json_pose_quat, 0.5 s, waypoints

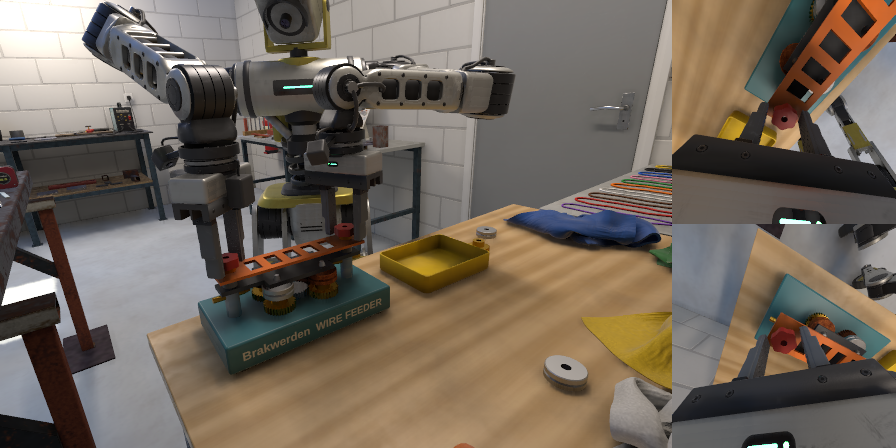R 546 -94 127, 0 0 -100, -96 29 0, 44. L 450 70 127, 0 0 -100, -61 -79 0, 44. Base. Camera 1008 39 327, -95 3 -32, 5 100 -5
{"right": {"position": [0.546, -0.094, 0.127], "rotation": [0.001, 0.594, -0.805, 0.001], "gripper": 0.044}, "left": {"position": [0.450, 0.070, 0.127], "rotation": [0.001, -0.947, 0.322, 0.001], "gripper": 0.044}, "base": [0.000, 0.000, 0.000]}

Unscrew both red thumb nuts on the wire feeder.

{"right": {"rotation": [0.001, 0.585, -0.811, 0.001], "gripper": 0.005}, "left": {"rotation": [0.001, -0.944, 0.331, 0.001], "gripper": 0.008}}
